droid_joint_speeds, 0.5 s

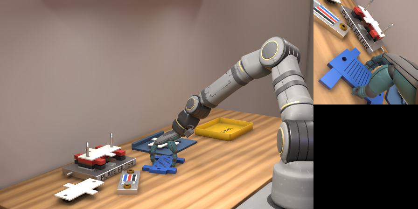R joints 56 40 42 103 -1 17 -45, 538 -103 813, 0 1 -100, 95 31 0, 50, tips 13 9 105, 18 71 105, 4 72 105. Torso joints 475. Base. Camera -313 1111 1337, 57 -79 -22, -81 -59 0

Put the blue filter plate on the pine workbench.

[0.00, 0.00, 0.00, 0.00, 0.00, 0.00, 0.00, 0.36, -0.006, -0.070, 0.018, 0.001, 0.050, 0.008, 0.000, 0.029, 0.004, 0.000, 0.000, 0.000, 0.000]
